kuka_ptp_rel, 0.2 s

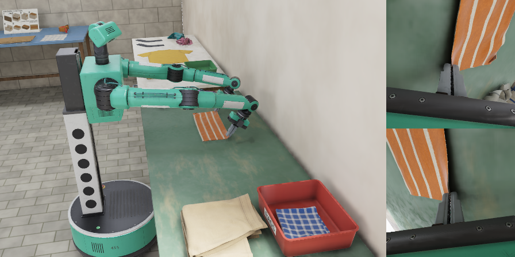R joints 89 14 -117 36 -57 105 -70, 697 -235 20, -55 0 -83, 83 -3 -55, 2. L joints 82 -3 -96 16 104 -113 -71, 706 112 19, -56 2 -83, -83 2 56, 2. Torso joints 548. Base. Camera 226 -1994 968, 14 88 -45, 99 -17 -3

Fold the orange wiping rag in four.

R: PTP_REL {A1 0.10, A2 0.07, A3 0.02, A4 0.11, A5 0.02, A6 0.06, A7 0.04}
R: GRIP(13.2)
L: PTP_REL {A1 0.00, A2 -0.05, A3 0.21, A4 -0.43, A5 0.09, A6 -0.05, A7 -0.51}
L: GRIP(13.2)
